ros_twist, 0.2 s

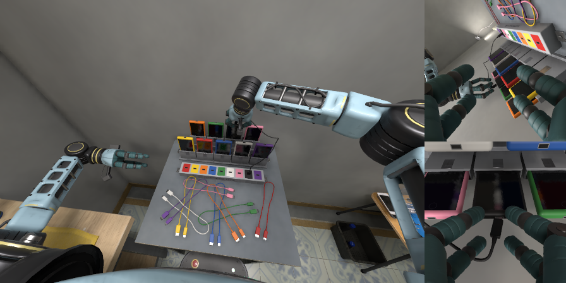R 606 -36 227, 49 1 -87, -1 100 0, 20, tips 19 -18 131, 19 18 131, -19 18 131, -19 -18 131. L 408 324 155, 11 -97 -21, 58 23 -78, 42, tips 19 29 131, 19 -29 131, -19 -29 131, -19 29 131. Base. Camera 132 12 621, 66 8 -75, 13 -99 0

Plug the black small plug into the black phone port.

right_twist: {linear: {x: -0.001, y: -0.002, z: -0.001}, angular: {x: 0.00, y: 0.00, z: 0.00}}
right_gripper: {position: 0.020}
right_thumb: {thumb_x: 0.000, thumb_y: 0.000, thumb_z: 0.000}
right_index: {index_x: 0.000, index_y: 0.000, index_z: 0.000}
right_middle: {middle_x: 0.000, middle_y: 0.000, middle_z: 0.000}
right_ring: {ring_x: 0.000, ring_y: 0.000, ring_z: 0.000}
left_twist: {linear: {x: 0.000, y: 0.000, z: 0.000}, angular: {x: 0.00, y: 0.00, z: 0.00}}
left_gripper: {position: 0.042}
left_thumb: {thumb_x: 0.000, thumb_y: 0.000, thumb_z: 0.000}
left_index: {index_x: 0.000, index_y: 0.000, index_z: 0.000}
left_middle: {middle_x: 0.000, middle_y: 0.000, middle_z: 0.000}
left_ring: {ring_x: 0.000, ring_y: 0.000, ring_z: 0.000}
cmd_vel: {linear: {x: 0.000, y: 0.000}, angular: {z: 0.00}}
